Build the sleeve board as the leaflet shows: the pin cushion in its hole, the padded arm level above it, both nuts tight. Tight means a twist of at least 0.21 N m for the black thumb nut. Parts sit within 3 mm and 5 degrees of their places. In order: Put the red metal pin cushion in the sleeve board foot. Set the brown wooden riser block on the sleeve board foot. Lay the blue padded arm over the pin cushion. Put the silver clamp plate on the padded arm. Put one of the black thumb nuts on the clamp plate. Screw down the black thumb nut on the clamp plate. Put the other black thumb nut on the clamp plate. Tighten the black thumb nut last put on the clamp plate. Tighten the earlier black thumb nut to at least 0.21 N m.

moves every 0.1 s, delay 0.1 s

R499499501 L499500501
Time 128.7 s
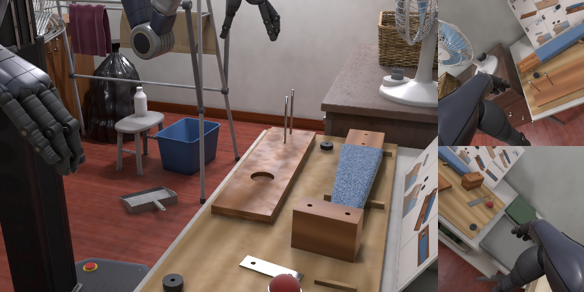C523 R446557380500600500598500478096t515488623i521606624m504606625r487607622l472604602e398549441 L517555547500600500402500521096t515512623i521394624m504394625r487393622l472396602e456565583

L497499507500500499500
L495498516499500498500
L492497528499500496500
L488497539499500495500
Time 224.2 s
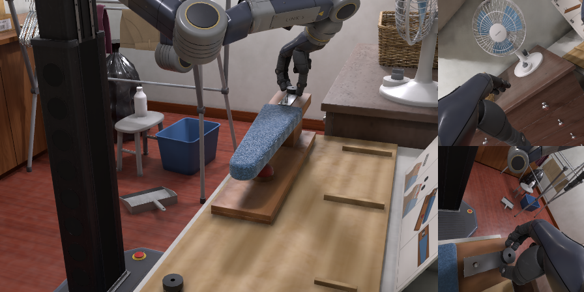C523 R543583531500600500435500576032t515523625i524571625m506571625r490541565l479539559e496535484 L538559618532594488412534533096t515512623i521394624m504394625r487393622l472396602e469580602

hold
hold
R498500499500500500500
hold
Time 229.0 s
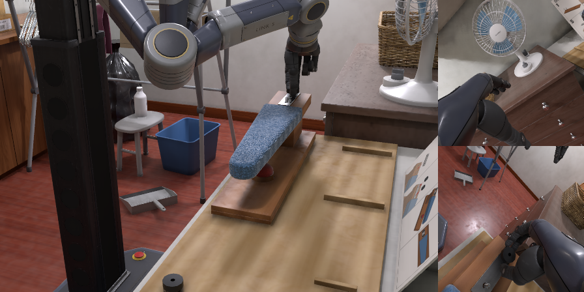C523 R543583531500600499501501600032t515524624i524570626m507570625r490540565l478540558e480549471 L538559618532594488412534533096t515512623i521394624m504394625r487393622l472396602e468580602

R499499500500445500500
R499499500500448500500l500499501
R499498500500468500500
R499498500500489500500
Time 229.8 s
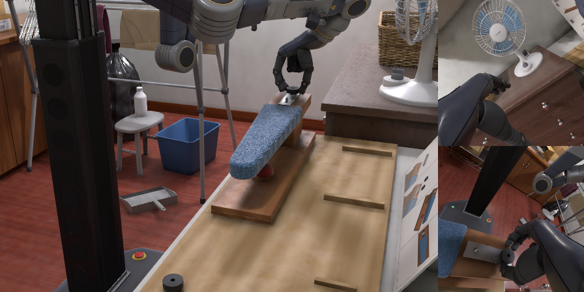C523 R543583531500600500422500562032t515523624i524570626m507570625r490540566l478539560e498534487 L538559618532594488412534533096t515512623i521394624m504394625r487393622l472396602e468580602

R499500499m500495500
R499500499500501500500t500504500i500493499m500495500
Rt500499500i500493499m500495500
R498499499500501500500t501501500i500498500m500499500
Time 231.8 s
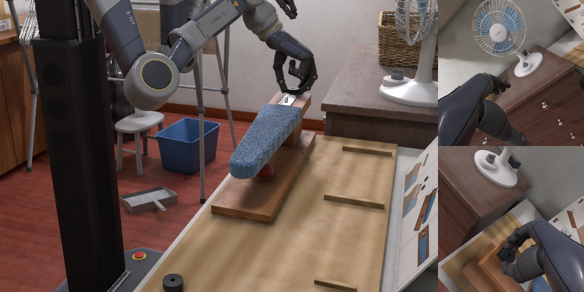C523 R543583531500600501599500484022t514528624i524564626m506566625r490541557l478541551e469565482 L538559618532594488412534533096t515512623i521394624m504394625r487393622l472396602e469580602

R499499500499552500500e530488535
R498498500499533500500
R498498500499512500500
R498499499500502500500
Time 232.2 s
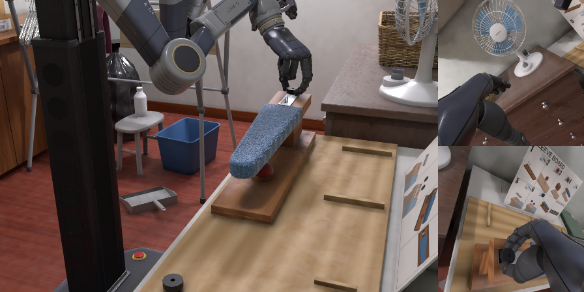C523 R543583531500600500566500425022t514528624i524564626m506565625r490542556l478542551e479561495 L538559619532594488412534533096t515512623i521394624m504394625r487393622l472396602e468580602

hold
Rt501508498i499495499m500496499
Rt500503499i500498499m500499499
R499499499500496500500t500499500i500501500m500501500
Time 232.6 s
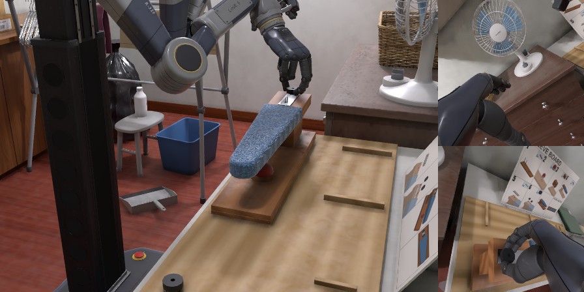C523 R543583531500600500564500424022t515528624i524564626m506565625r490542556l478542551e480561495 L538559618532594488412534533096t515512623i521394624m504394625r487393622l472396602e469580602

R499499499500476500500t500498500i500502500m500502500
R498500499500455500500t500497500i500503500m500503500
R498500499500446500500t499496500i500504500m500504500e472509463
R498499500500444500500
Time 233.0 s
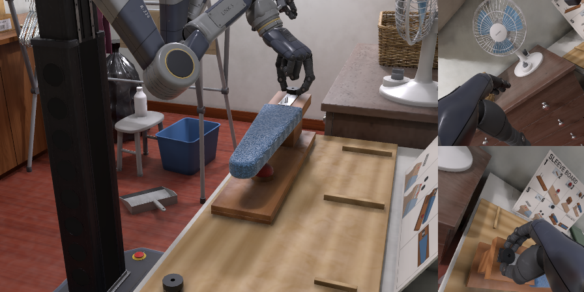C523 R543583531500600500586500450027t515525624i524566626m506568625r490542556l478542551e474564489 L538559619532594488412534533096t515512623i521394624m504394625r487393622l472396602e469580602

R499499500500444500500t500499500i500503500
R499500500501444500500r500498503l500499501e486493470
R499499500501444500500i499502500r500498506l500498505
R499499500501444500500t500501500r500499505l500498504
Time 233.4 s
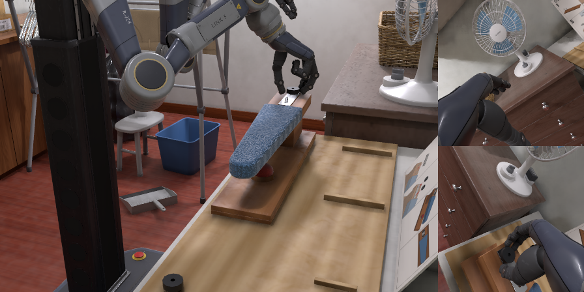C523 R542583531499600499592501540033t515522624i525570626m506570625r490541558l478541552e466562472 L538559618532594488412534533096t515512623i521394624m504394625r487393622l472396602e469580602

R500499500501444500500i499500500r500500503
R500499500501444500500r500500502l501499503
R499499500501444500500r500500502
R499499500501444501500r500500502
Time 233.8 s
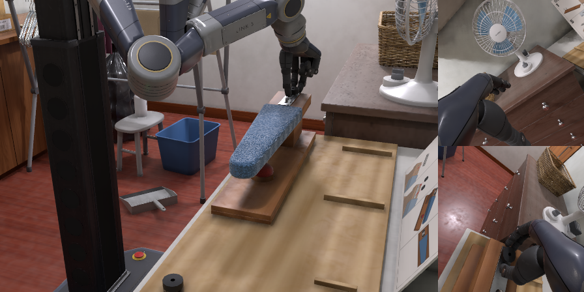C523 R542583531500600499542502591032t515523624i523571626m506570625r490540562l478539556e473554468 L538559618532594488412534533096t515512623i521394624m504394625r487393622l472396602e469580602

R499499501501445501500r500500502l500500502
R500498501501445500500r500500502
R499498500501444500500r500500502
R499498500500448500500e534466538
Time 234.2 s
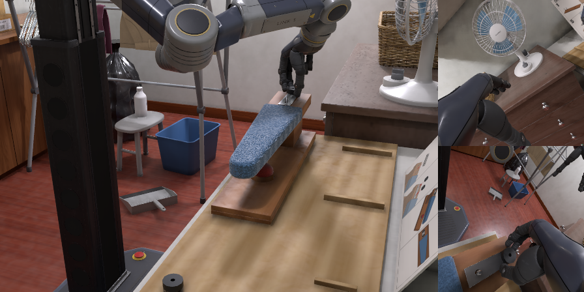C523 R543583531500600499461500592032t515523624i523570626m506570625r490540565l479539559e489541475 L538559618532594488412534533096t515512623i521394624m504394625r487393622l472396602e469580602

R499499500500468500500
R499499500500489500500
hold
hold
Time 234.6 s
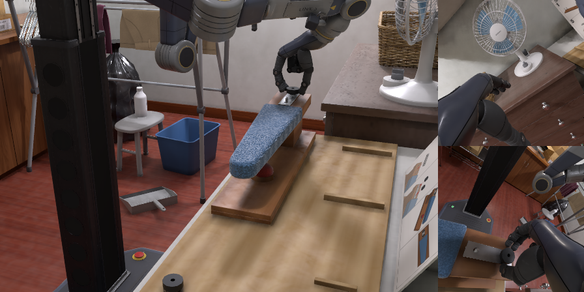C523 R543583532500600500422500562032t515523624i523570626m506571625r490540566l478539559e498532486 L538559619532594488412534533096t515512623i521394624m504394625r487393622l472396602e468580602

hold
hold
Rt500505500i500494500m500495500
hold
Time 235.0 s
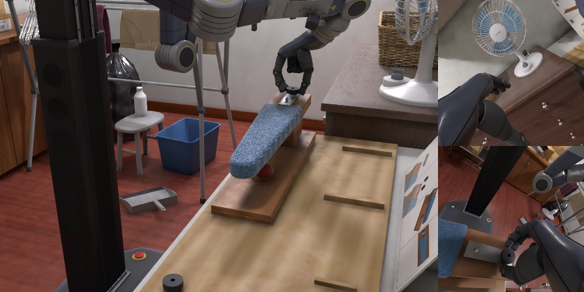C523 R543583531500600500422500562032t515523624i523570626m506571625r490540566l478539559e498532486 L538559618532594488412534533096t515512623i521394624m504394625r487393622l472396602e468580602

Rt500505500i500494500m500495500
R499500500500501500500t500499500i500494500m500495500
Rt500501500i500498500m500499500
R498500500500505500500t501506499i500496499m500498499r500500499
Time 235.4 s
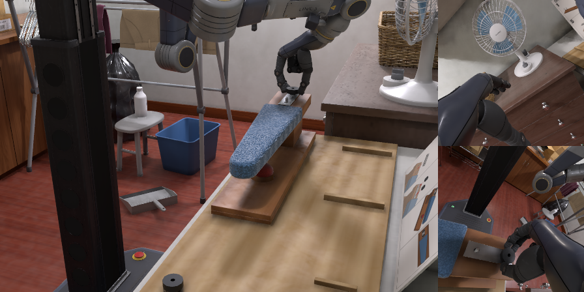C523 R543583531499600500422500563025t515525625i524564626m506565626r490540566l478539559e498532486 L538559618532594488412534533096t515512623i521394624m504394625r487393622l472396602e468580602

R499500499500523499500t501512497i499496498m500497498r500500497l501501498
R499500499500544499500t502515496i499494498m500496498
R498500499500554500500t502513497r500500497l501501497e465530463
R498500500501555500500t502511497r500500497
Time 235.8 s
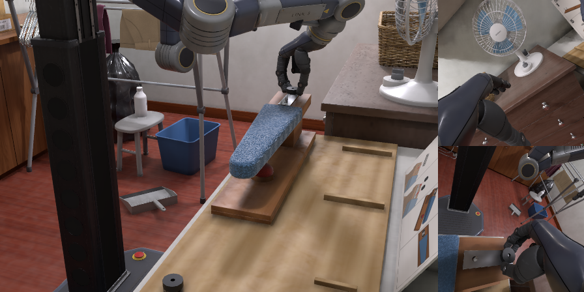C523 R543583531500600499448501585022t514527624i524564626m507565625r490540564l479539557e492539478 L538559618532594488412534533096t515512623i521394624m504394625r487393622l472396602e468580602

R499500500501555500500t503509498i499495498l500500498
R499499500500556499500t504510498i499494498m499495498r500500497l500500498
R499499500500556499500t504511497m499494498l500500498e465525491
R499499500500555500500r500501497l500501498
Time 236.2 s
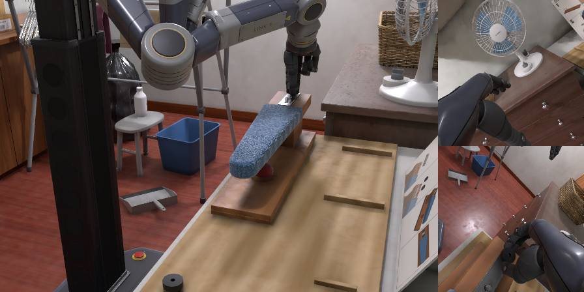C523 R543583531500600499538501593022t514528624i524564625m506565625r490540560l479540554e471554467 L538559618532594488412534533096t515512623i521394624m504394625r487393622l472396602e469580602

R499499500500555500500r500501497l500501498
R499499500500556500500l500501498
R499499500500556499500
R499499500500556499500r500501499l500501499
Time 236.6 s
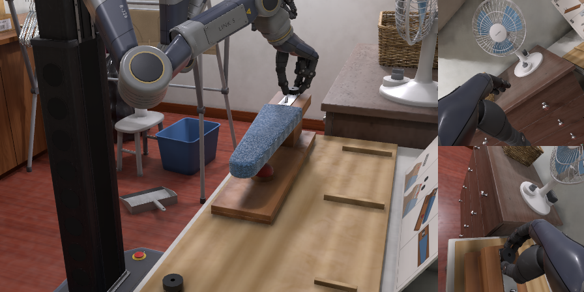C523 R543583531499600500590501544022t515528624i524564625m506565625r490541557l478541552e466561471 L538559618532594488412534533096t515512623i521394624m504394625r487393622l472396602e469580602

R499499500500556500500e521502530
R499499500499556500500
R499498499499556500500r499501499
R499498500499552501500
